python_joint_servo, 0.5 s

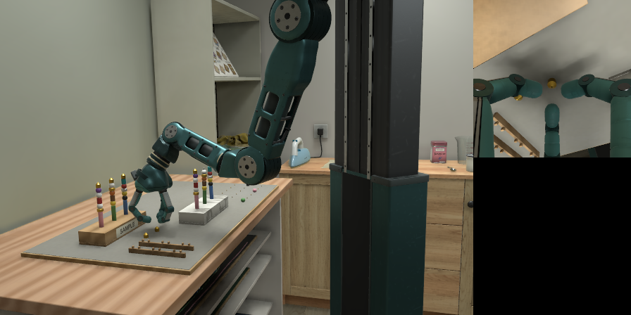R joints 58 14 96 30 -83 132, 350 -324 39, -1 0 -100, -99 11 1, 26, tips 0 -22 137, 18 10 136, -18 10 136. Torso joints 763. Base. Camera 576 883 405, -36 -92 -16, -93 36 -3
arm.servo_j([1.005, 0.246, 1.669, 0.524, -1.456, 2.308])
arm.gripper.move(0.026)
arm.move_thumb(0.000, -0.022, 0.137)
arm.move_index(0.018, 0.010, 0.136)
arm.move_middle(-0.018, 0.010, 0.136)
torso.move(0.763)
base.move(0.000, 0.000, 0.000)

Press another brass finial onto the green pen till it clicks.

arm.servo_j([1.007, 0.239, 1.641, 0.528, -1.423, 2.289])
arm.gripper.move(0.025)
arm.move_index(0.018, 0.011, 0.136)
